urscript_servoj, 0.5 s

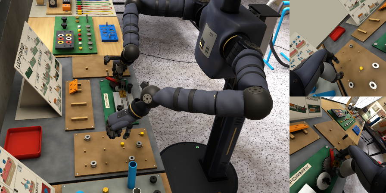R joints 90 19 -108 100 74 -107 160, 488 -121 54, 1 0 -100, 21 -98 0, 19, tips 15 29 124, 24 63 125, 6 63 125, -10 43 56, -22 42 51. L joints 107 69 -120 107 70 -44 37, 555 333 111, 0 0 -100, -98 19 1, 19, tips 15 -23 124, 15 -71 126, 6 -44 74, -10 -41 66, -22 -39 60. Torso joints 713. Base. Camera 685 1108 890, -21 -77 -60, -97 21 8
servoj([1.5666, 0.3229, -1.8892, 1.7418, 1.2853, -1.8637, 2.7908]) # right
rq_move(205) # right
set_thumb([0.015, 0.029, 0.124]) # right
set_index([0.024, 0.063, 0.125]) # right
set_middle([0.006, 0.063, 0.125]) # right
set_ring([-0.010, 0.043, 0.056]) # right
set_little([-0.022, 0.042, 0.051]) # right
servoj([1.8719, 1.2054, -2.0865, 1.8650, 1.2274, -0.7610, 0.6392]) # left
rq_move(204) # left
set_thumb([0.015, -0.023, 0.124]) # left
set_index([0.015, -0.071, 0.126]) # left
set_middle([0.006, -0.044, 0.074]) # left
set_ring([-0.010, -0.041, 0.066]) # left
set_little([-0.022, -0.039, 0.060]) # left
set_torso([0.713])
set_base([0.000, 0.000, 0.0000])

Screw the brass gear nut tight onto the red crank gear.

servoj([1.6162, 0.3817, -1.9631, 1.8874, 1.1271, -1.7304, 2.5517]) # right
rq_move(187) # right
set_thumb([0.016, 0.025, 0.124]) # right
set_index([0.024, 0.067, 0.125]) # right
set_middle([0.006, 0.067, 0.125]) # right
servoj([1.8675, 1.2046, -2.0882, 1.8645, 1.2221, -0.7563, 0.6430]) # left
set_index([0.015, -0.071, 0.125]) # left
set_ring([-0.010, -0.040, 0.066]) # left
set_little([-0.021, -0.039, 0.060]) # left
set_torso([0.716])
set_base([0.000, 0.000, 0.0002])
